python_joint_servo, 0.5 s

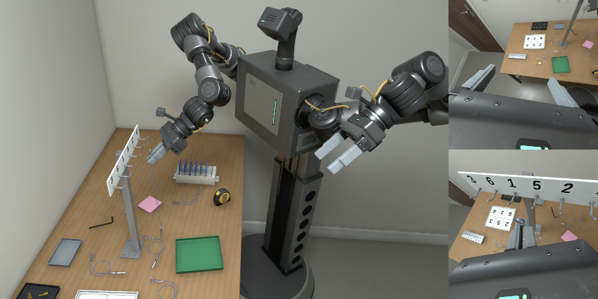R joints 129 -17 -117 96 -73 -8 30, 580 40 418, 73 -12 -67, -17 -99 0, 5. L joints 54 129 -14 128 -54 35 -87, 324 485 609, 72 -17 -67, -52 -77 -36, 110. Torso joints 835. Camera 855 890 1063, -44 -69 -57, -85 52 3
right.servo_j([2.253, -0.299, -2.044, 1.671, -1.271, -0.134, 0.528])
right.gripper.move(0.005)
left.servo_j([0.945, 2.256, -0.247, 2.228, -0.935, 0.609, -1.523])
left.gripper.move(0.110)
torso.move(0.835)

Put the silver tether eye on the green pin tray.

right.servo_j([2.284, -0.228, -2.001, 1.798, -1.106, -0.246, 0.327])
right.gripper.move(0.000)
left.servo_j([0.941, 2.255, -0.243, 2.228, -0.934, 0.608, -1.521])
